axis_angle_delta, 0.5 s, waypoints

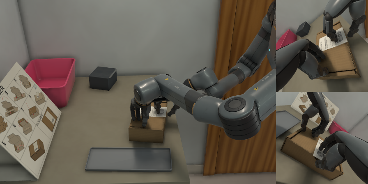R 513 18 858, 30 6 -95, 95 4 30, 31, tips 17 23 123, 26 71 125, 6 71 125, -15 71 121. L 589 99 861, 3 1 -100, -40 92 -1, 27, tips 17 -25 123, 26 -69 125, 6 -68 124, -15 -69 121. Base. Camera 393 1103 1577, 18 -85 -50, -98 -19 -3

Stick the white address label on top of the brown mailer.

right position: 1.5 0.4 -0.1; rotation: -0.37 0.90 0.22 0.4; gripper: 3.2; thumb: 0.0 0.0 0.0; index: 0.0 0.0 0.0; middle: 0.0 0.0 0.0; ring: 0.0 0.0 0.0
left position: -0.2 0.5 -1.3; rotation: 0.88 0.47 0.01 1.7; gripper: 2.8; thumb: 0.0 0.0 0.0; index: 0.0 0.1 0.0; middle: 0.0 0.0 0.0; ring: 0.0 -0.1 0.0
base: 0.0 0.0 0.0
